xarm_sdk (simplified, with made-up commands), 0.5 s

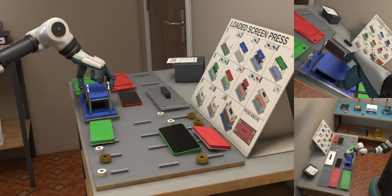R 610 -269 941, 0 0 -100, 87 -50 0, 61, tips 15 9 124, 23 85 125, 6 85 125, -10 42 56, -22 41 51. Base. Camera -129 -1319 1327, 64 70 -32, 72 -69 -7
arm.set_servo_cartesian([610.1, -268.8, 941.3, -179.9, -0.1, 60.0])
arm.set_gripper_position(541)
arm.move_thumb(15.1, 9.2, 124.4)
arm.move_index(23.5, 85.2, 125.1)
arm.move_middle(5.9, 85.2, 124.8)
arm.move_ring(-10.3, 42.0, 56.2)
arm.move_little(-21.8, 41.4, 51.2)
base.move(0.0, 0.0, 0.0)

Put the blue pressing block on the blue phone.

arm.set_servo_cartesian([610.2, -268.1, 930.7, -179.9, -0.2, 60.1])
arm.set_gripper_position(410)
arm.move_thumb(15.5, 26.0, 122.7)
arm.move_index(23.0, 77.6, 124.7)
arm.move_middle(5.7, 77.1, 123.5)
arm.move_ring(-10.5, 42.2, 56.0)
arm.move_little(-21.3, 41.4, 51.1)
